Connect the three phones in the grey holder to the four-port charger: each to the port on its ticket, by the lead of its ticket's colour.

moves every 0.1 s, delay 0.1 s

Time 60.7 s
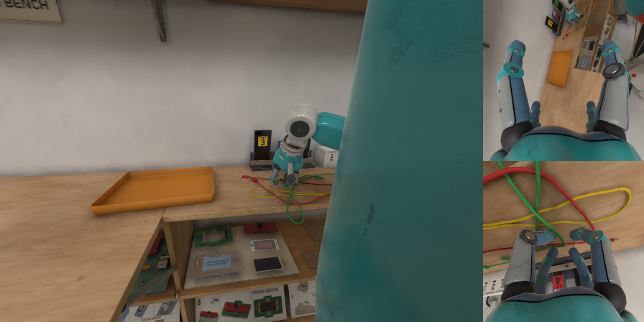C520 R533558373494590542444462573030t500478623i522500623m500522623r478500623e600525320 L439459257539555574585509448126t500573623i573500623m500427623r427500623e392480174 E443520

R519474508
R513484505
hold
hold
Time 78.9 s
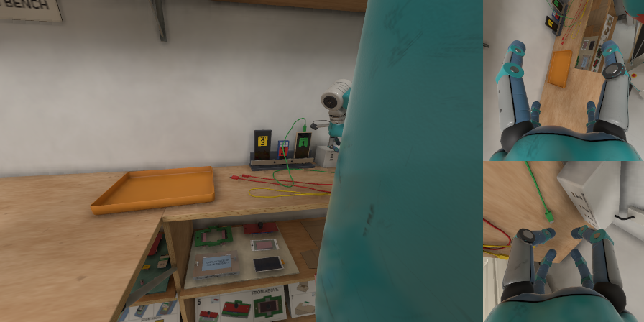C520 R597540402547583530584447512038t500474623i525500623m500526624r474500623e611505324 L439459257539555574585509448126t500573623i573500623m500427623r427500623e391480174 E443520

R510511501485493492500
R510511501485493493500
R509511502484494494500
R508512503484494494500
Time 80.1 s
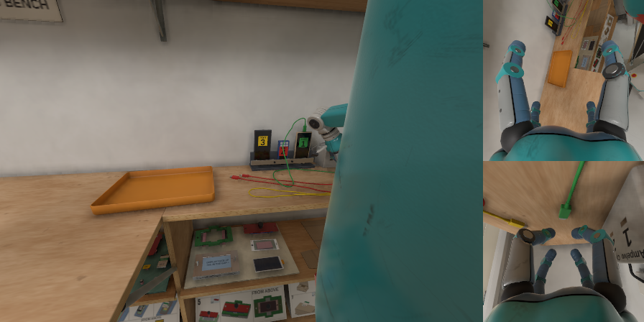C520 R607556405564577493561455565038t500474623i525500623m500526624r474500623e597499341 L439459257539555574585509448126t500573623i573500623m500427623r427500623e392480174 E443520

hold
hold
hold
R501504500500501500500
R500509500500502500500
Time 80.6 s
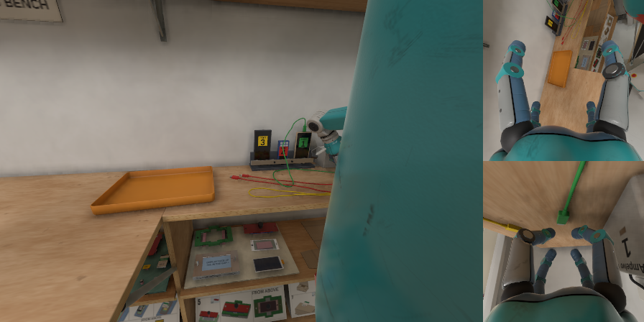C520 R607558406564577493561455565038t500474623i525500623m500526624r474500623e596501342 L439459257539555574585509448126t500573623i573500623m500427623r427500623e391480174 E443520

R500512499
R500512499500501499500
R500509499
R500506500
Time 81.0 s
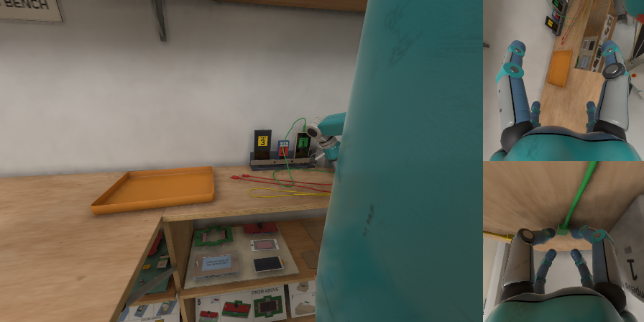C520 R607564405564576492562454563038t500474623i525500623m500526624r474500623e593504342 L439459257539555574585509448126t500573623i573500623m500427623r427500623e391480174 E443520

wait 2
R501501500
Rt500498501
Rt500502501i496500500m500495500r503500500
Rt500511501i488500500m500487500r511500500
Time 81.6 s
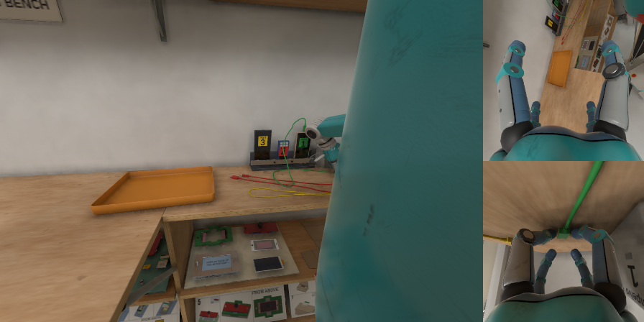C520 R607565405564576492562454563037t500476623i525500623m500526624r474500623e592505343 L439459257539555574585509448126t500573623i573500623m500427623r427500623e392480174 E443520

R501501500r511500500
Rt500505500i494500500m500493499r510500500
Rt500499499i500500499m500495499
Rt500508496i490500495m500492496r506500497
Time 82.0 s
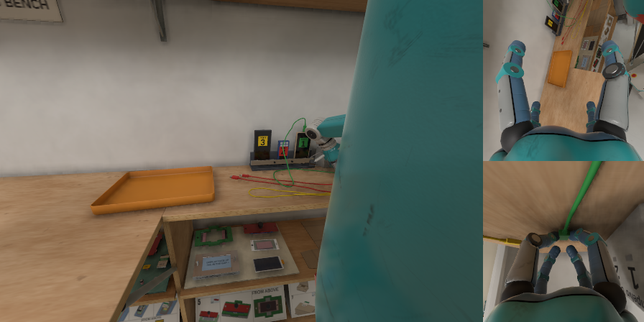C520 R607565405564576492562454563019t500483624i519500625m500515623r485500623e592505343 L439459257539555574585509448126t500573623i573500623m500427623r427500623e392480174 E443520

Rt500516492i479500489m500482490r515500491
Rt500522489i470500483m500476484r522500485
R500499500t500518490i472500483m500482488r517500488
R500500500t500515492i473500485m500488492r512500492
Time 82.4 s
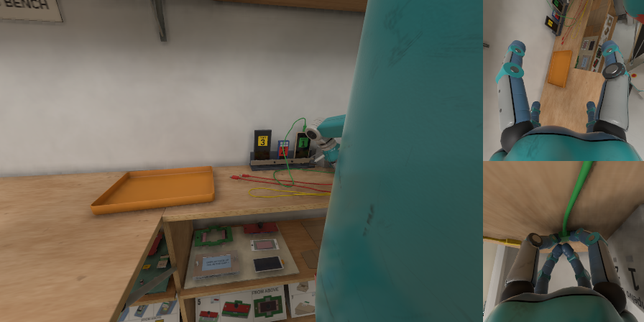C520 R607565405564576492562454563003t500487622i519500624m500503618r493500618e592505343 L439459257539555574585509448126t500573623i573500623m500427623r427500623e392480174 E443520

R500501500t500512493i475500486m500492494r510500494
R500502500t500511495i477501488m500493496r508500496
R501503500t500510495i478501489m500494497r507500496
Rt500510495i479501490m500495497r506500496
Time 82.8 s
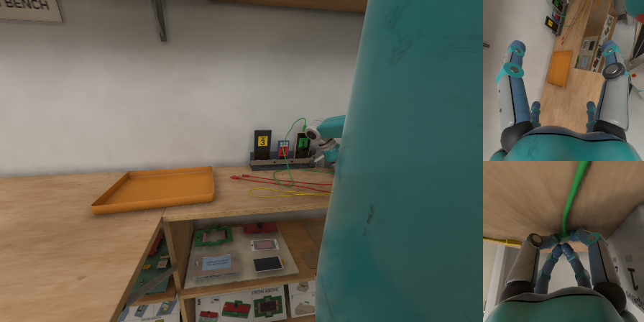C520 R607565406564576492562454563004t500486623i519500623m500504618r492500619e592505343 L439459257539555574585509448126t500573623i573500623m500427623r427500623e392480174 E443520

Ri481501491r506500497
Rt500510495i482501492m500496498r504500498
R501502499i483501492m500497498
Rt500510495i484500493m500508505r493500504
Rm500507501r492500501
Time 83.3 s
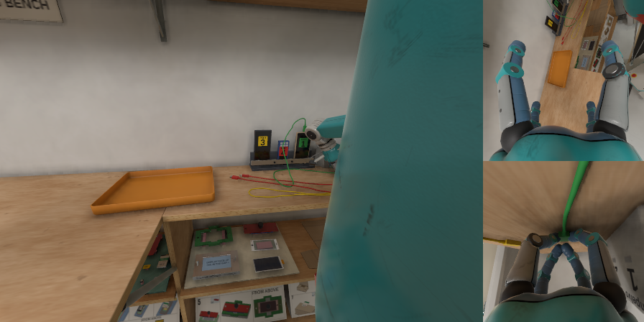C520 R607565406564576492562454563006t500485624i518500623m500504618r492500619e592505343 L439459257539555574585509448126t500573623i573500623m500427623r427500623e392480174 E443520

Rm500510503r488500504
Rm500514506r486500505
Rm500514505r486500504
Rm500515505r485500504
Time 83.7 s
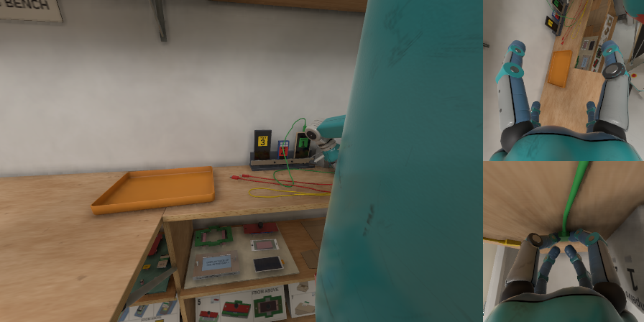C520 R607565406564576492562454563016t500485624i518500623m500514622r481500623e592505343 L439459257539555574585509448126t500573623i573500623m500427623r427500623e392480174 E443520

Rm500515503r485500502
Rm500515503r485500502
Rm500516502r484500501
Rm500516501r484500500
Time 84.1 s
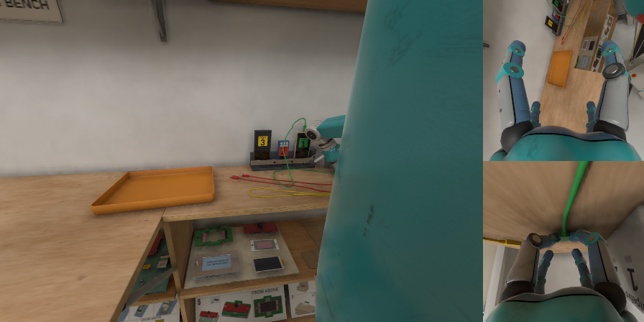C520 R607565406564576492562454563033t500485624i518500623m500532628r464500627e592505343 L439459257539555574585509448126t500573623i573500623m500427623r427500623e392480174 E443520

hold
hold
Rm500507498r487500498
Rm500516498r484500497
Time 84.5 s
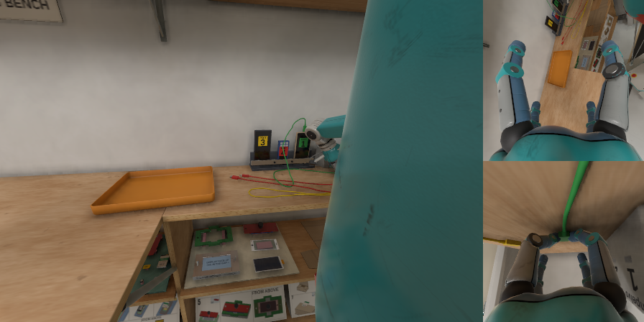C520 R607565406564576492562454563048t500485624i518500623m500546629r449500628e592505343 L439459257539555574585509448126t500573623i573500623m500427623r427500623e392480174 E443520

Rm500516497
Rm500516497r489500497
Rm500514496r492500498
Rm500511497r494500498
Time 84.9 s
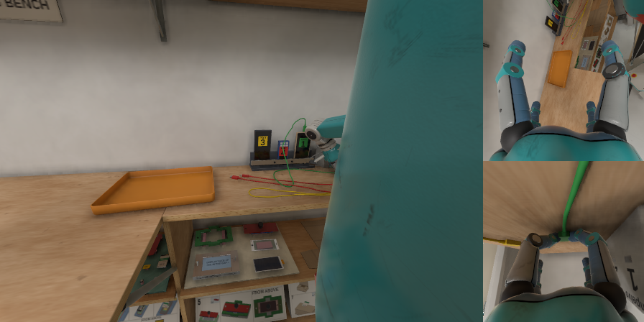C520 R607565406564576492562454563063t500485624i518500623m500562626r434500625e592505343 L439459257539555574585509448126t500573623i573500623m500427623r427500623e392480174 E443520

Rr496500499
hold
hold
Rm500511494r487500493
Rm500514493r486500492
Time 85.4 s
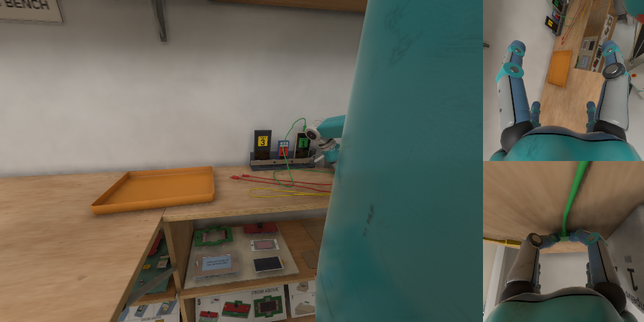C520 R607565406564576492562454563074t500485624i518500623m500572624r427500623e592505343 L439459257539555574585509448126t500573623i573500623m500427623r427500623e392480174 E443520

Rm500514492r486500492
Rm500513492r486500491
Rm500509493r487500490
Rm500508493r490500491
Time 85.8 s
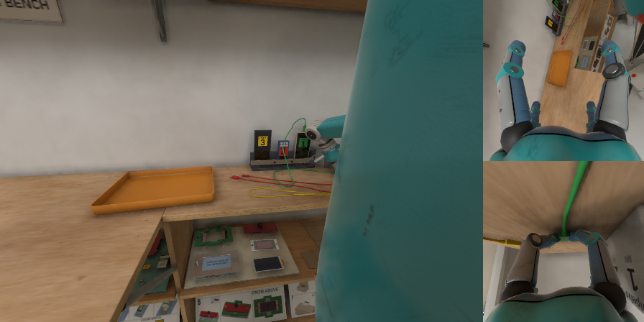C520 R607565406564576492562454563091t500485624i518500623m500589614r410500613e592505343 L439459257539555574585509448126t500573623i573500623m500427623r427500623e392480174 E443520

Rm500505496
Rm500505496
hold
hold
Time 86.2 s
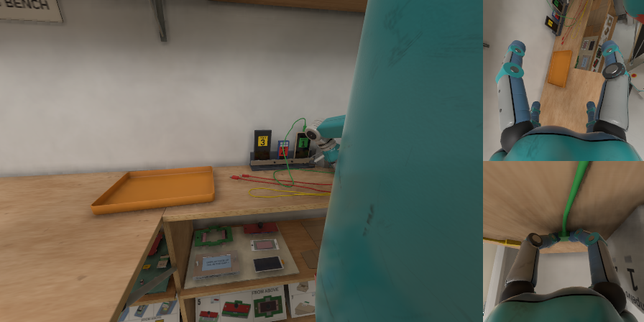C520 R607565406564576492562454563096t500485624i518500623m500594610r406500609e592505343 L439459257539555574585509448126t500573623i573500623m500427623r427500623e392480174 E443520

R501493495500499501500m500504496r497500498
R502485491500496502500
R503484490499491503500i483500492m500503496
R501488491498487505500m500501499r498500499
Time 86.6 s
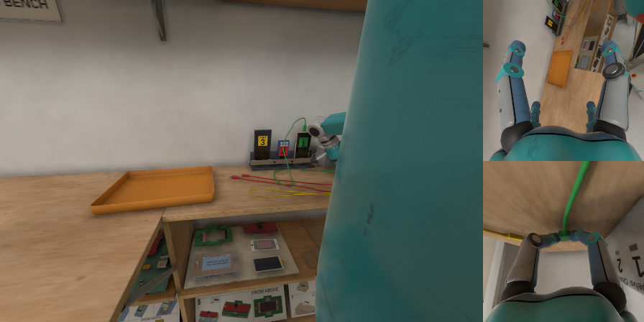C520 R607562403563578495560455566099t500485623i519500624m500598607r403500607e596503340 L439459257539555574585509448126t500573623i573500623m500427623r427500623e391480174 E443520

R500491492497484507500i482500492
R501492492497483507500
R501492492498482506500e521485483
R501492492499482505500
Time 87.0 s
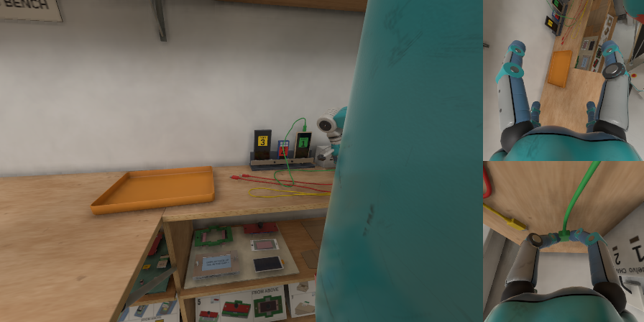C520 R607559400555583507546463581100t500486623i519500624m500599606r401500606e606497333 L439459257539555574585509448126t500573623i573500623m500427623r427500623e391480174 E443520

R501493492499482505500
R501495493499482505500
R500496495500482504500
R500496496500482503500
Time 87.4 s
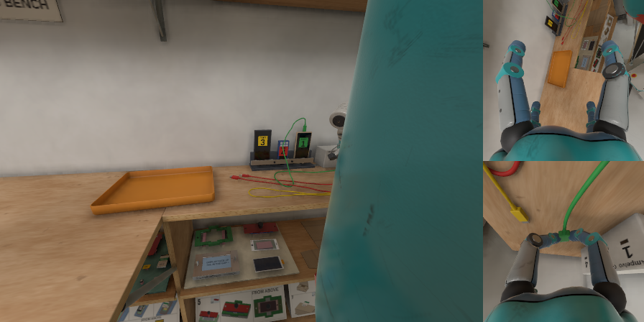C520 R607556397545587520524467591100t500486623i519500624m500599606r401500606e615492325 L439459257539555574585509448126t500573623i573500623m500427623r427500623e391480174 E443520

R500496496500482503500
R500496498501482503500e510508479
R500497500502482502500e507520478
R500498501502482502500e505518481
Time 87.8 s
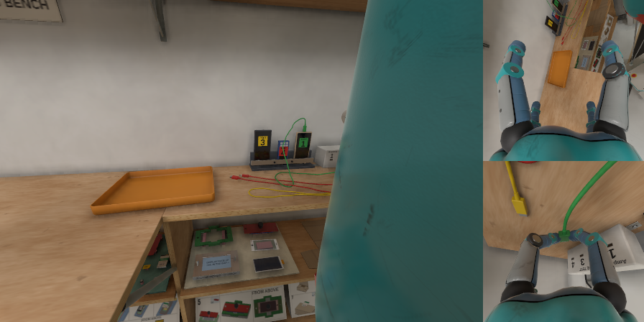C520 R606555396533589531499467594100t500486623i519500624m500599606r401500606e620492317 L439459257539555574585509448126t500573623i573500623m500427623r427500623e391480174 E443520

R499499502502482501500e503516483
R499499503503482500500e503512485
R499499505503481500500
R499499507504481500500e502508489
